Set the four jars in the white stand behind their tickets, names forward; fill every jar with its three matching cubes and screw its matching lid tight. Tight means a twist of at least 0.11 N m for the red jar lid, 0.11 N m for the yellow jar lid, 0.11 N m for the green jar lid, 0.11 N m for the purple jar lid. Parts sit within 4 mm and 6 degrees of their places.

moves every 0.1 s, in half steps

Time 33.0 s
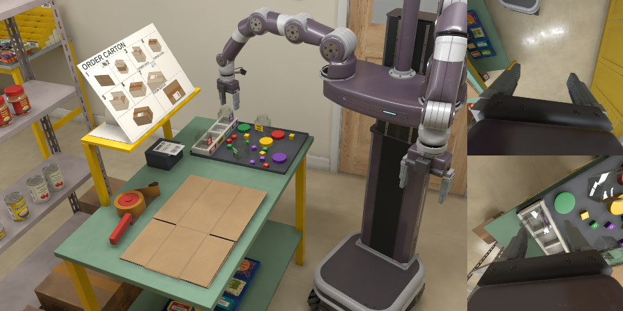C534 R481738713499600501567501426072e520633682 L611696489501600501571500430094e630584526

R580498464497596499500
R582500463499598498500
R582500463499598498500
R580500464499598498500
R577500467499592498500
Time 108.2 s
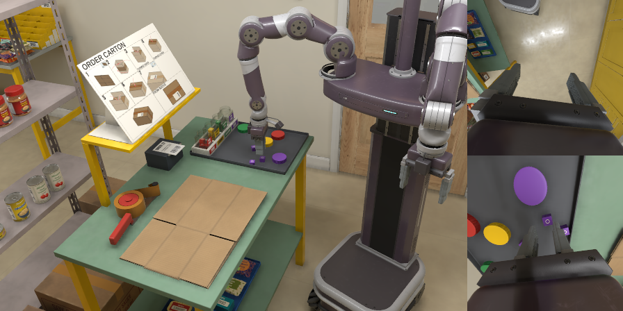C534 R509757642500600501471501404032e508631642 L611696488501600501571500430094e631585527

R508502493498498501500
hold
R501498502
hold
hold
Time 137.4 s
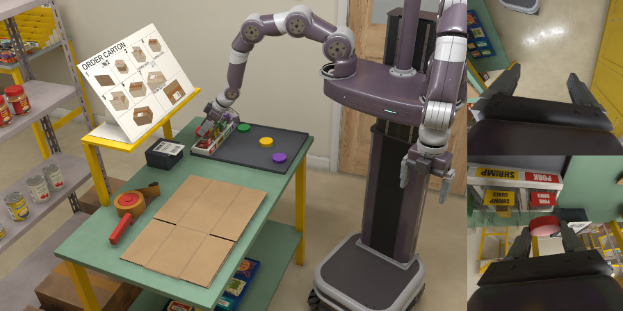C534 R448740667438578507487499401058e510632655 L611696488501600501571500430094e631586528

R503506503501566497500
R506504504501566497500
R506504504503568497500
R506504504503568497500
R506504504502566499500
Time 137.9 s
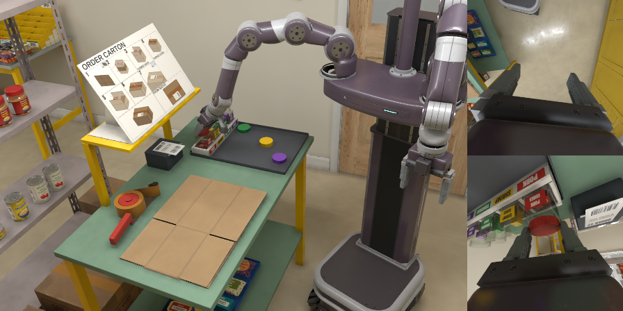C534 R448740668455579542432499427058e505634640 L611696488500600501571500430094e631586528

R506504504502566499500
R506504504501566497500
R508506504501562497500
R509506501500548500500
R509506501499532498500
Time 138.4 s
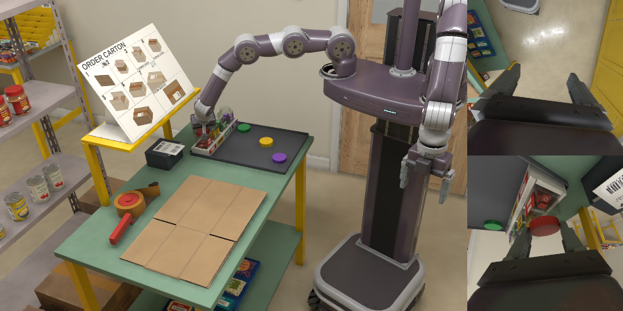C534 R448740668483578560403499475058e502642632 L611696488500600501571500430094e631585528

R507506502499518498500
hold
R505506502499502498500
hold
hold
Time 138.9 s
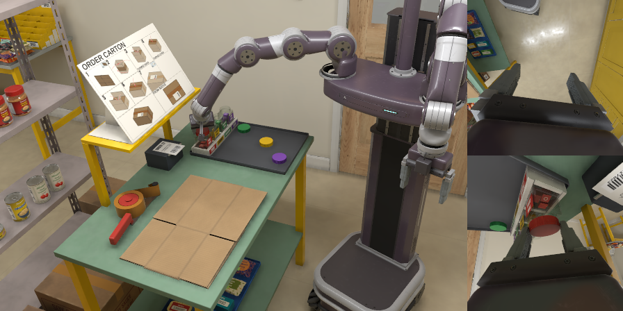C534 R448740667488578561402499482058e502645632 L611696488500600501571500430094e631586528

R506506504499500498510
R506506504499500498507
R505504502
hold
R504496500500498500500
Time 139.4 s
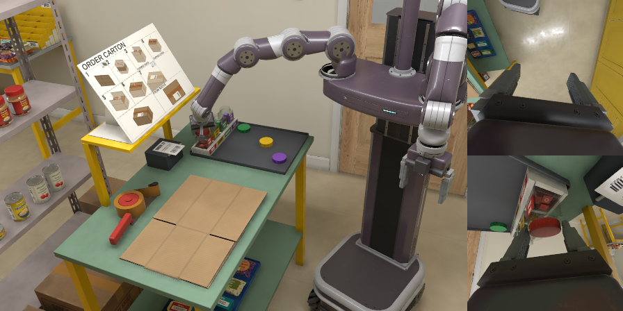C534 R449741668489579561402500482065e502645632 L611696489501600501571500430094e631586528

R501498504500482500500
R500500506500464500500
R500500504500448500500
R500498500498440501500
R501498497497436499500
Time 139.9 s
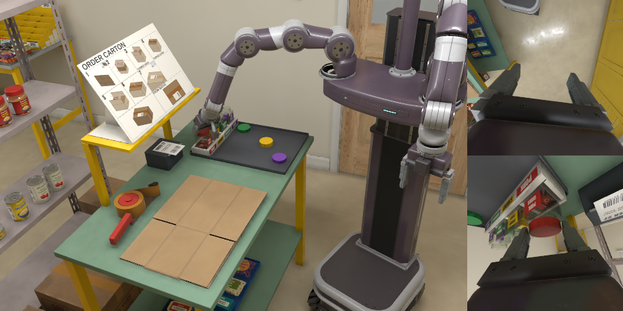C534 R448741669464579551418500443065e503638636 L611696489501600501571500430094e631585528

R500498496497434499500
R501498497498436501500
R501498497498436501500
R499498496498434501500
R499496496498434501500
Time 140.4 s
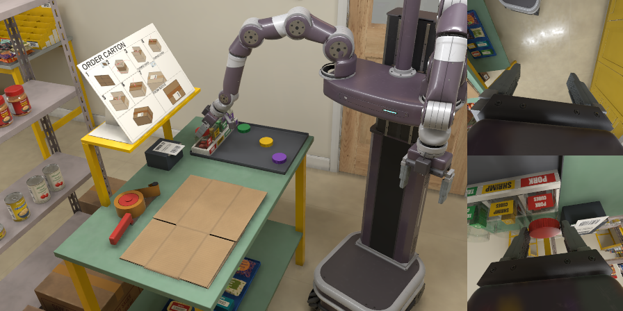C534 R448742668442579520467500406065e509634648 L611696489501600501571500430094e631586528

R499496496498436501500
R499498496499436503500
R499496496499434503500
R500496496496432501500
R503496497496434501500
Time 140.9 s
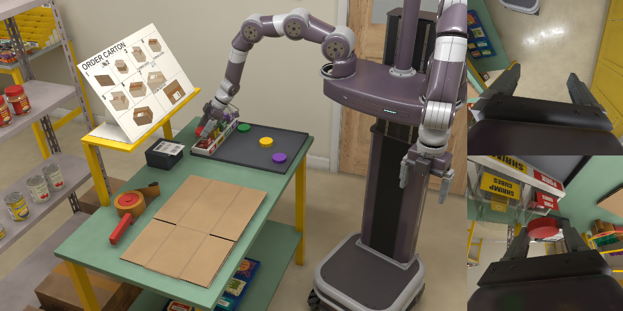C534 R448742667441579483528500404065e511635662 L611696489501600501571500430094e631586528

R503498497498434501500
R501496497498434501500
R503496497498434501500
R506498498498436501500
R506498500498438501500
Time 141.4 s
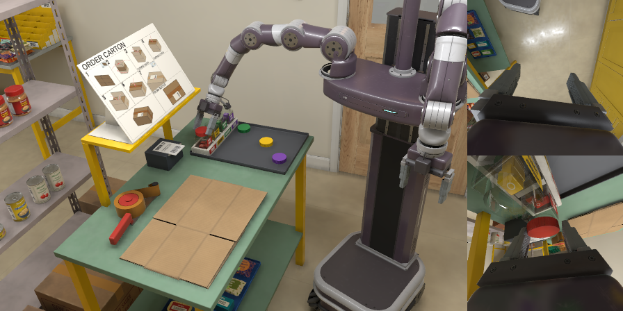C534 R448741666462579452578500438065e511644671 L611696489501600501571500430094e631586528

R506498500498452501500
R506498500501468502487
R504498499501484502500
hold
hold
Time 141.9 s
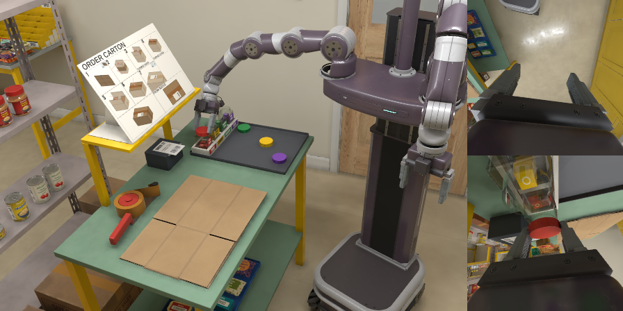C534 R448741666473579445589500455058e512654672 L611696489501600501571500430094e631586527

R504498499498502501500
R502498499498518501500
R499498498500536500500
R500498500502550499500
R500498500502560499500
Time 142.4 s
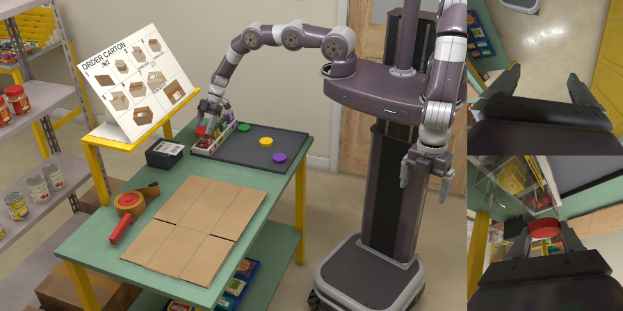C534 R448741666459579454575501434058e512645671 L611696489501600501571500430094e631586527

R501498502499564498500
R501498502499564498500
R501498502499564498500
R503498503501564497500
R503498503501564497500
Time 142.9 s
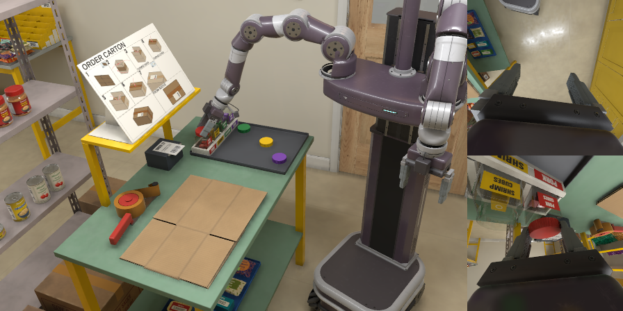C534 R447742667439579490517500401058e511635663 L611696489501600501571500430094e631586528

R503498503500564500500
R503498503500564500500
R502500506500564500500
R502500506500564500500
R502500506500566500500
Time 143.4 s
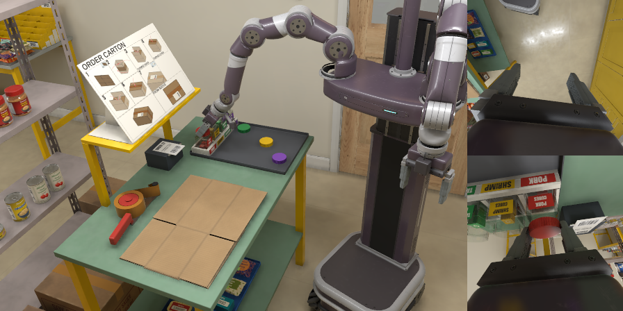C534 R448742668444579526457500410058e510634648 L611696488501600501571500430094e631586528

R502500506500566500500
R502500506502566499500
R503500508503564501500
R505498507503564501500
R505498507503564501500
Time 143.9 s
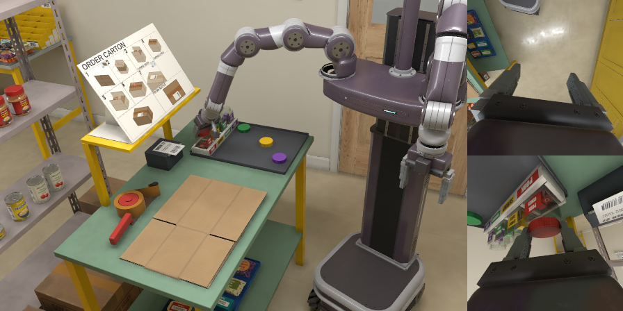C534 R448742668467579551416500446058e504638636 L611696488501600501571500430094e631585528

R507498506503562501500
R507498502503548501500
R507498502503532501500
R505498502501516502500
hold
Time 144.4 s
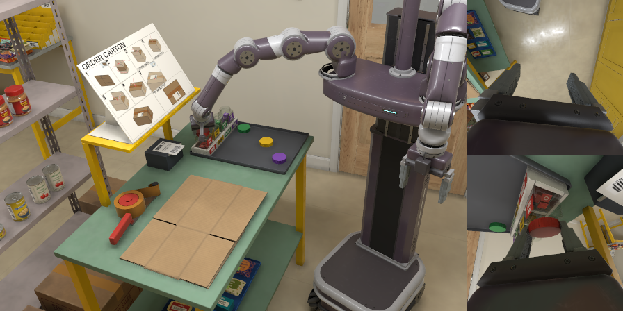C534 R449742668489579560402500482058e502646633 L611696489501600501571500430094e631585528

R505498502500502500500
hold
hold
R504498500502500499510
R504498500502500499507
hold
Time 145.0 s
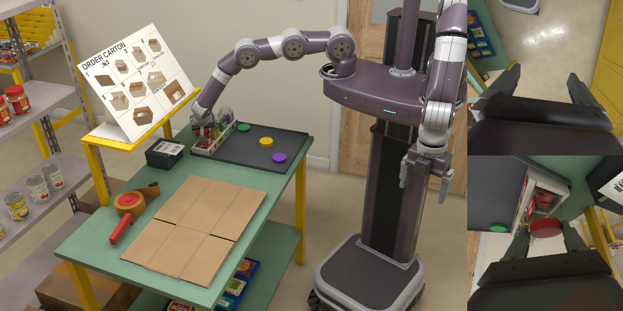C534 R449742668489579561402500482065e502646633 L611696489501600501571500430094e631585528

R501496502
R501496502500498500500
R501496502500482500500
R500496500498462501500
R500496500498448501500
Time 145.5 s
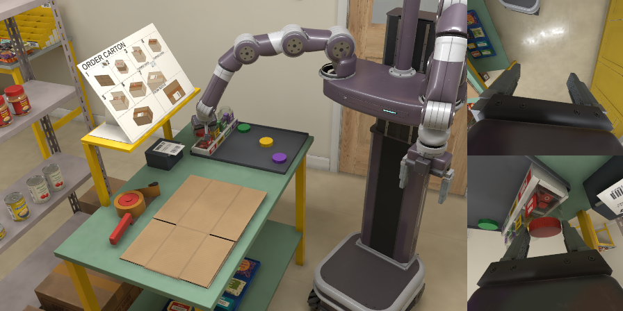C534 R448742669477579557407500463065e503643634 L611696488501600501571500430094e631586528

R499496498498440501500
R501498497498436501500
R501498497498436501500
R500498496498436501500
R500498496500434500500
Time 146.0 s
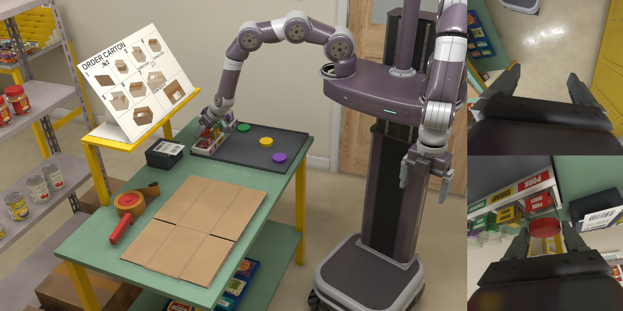C534 R448742668449579534445500417065e506635642 L611696489501600501571500430094e631586528

R499498498498434501500
R499496498498436501500
R499496496498436501500
R499496496498434501500
R500498496498434501500
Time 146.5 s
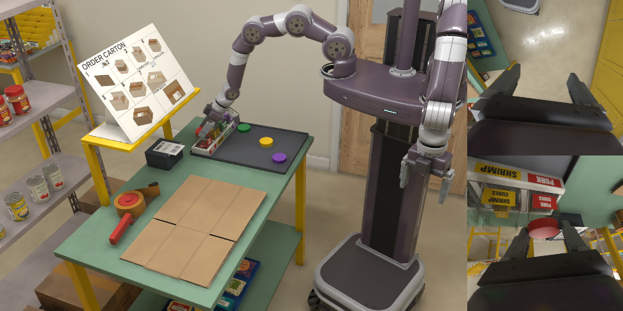C534 R448742667439579499503501400065e512634656 L611696488501600501571500430094e631586528

R500496496496434501500
R501496497496434501500
R503496497497434503500
R503496497497434503500
R503498497498434501500
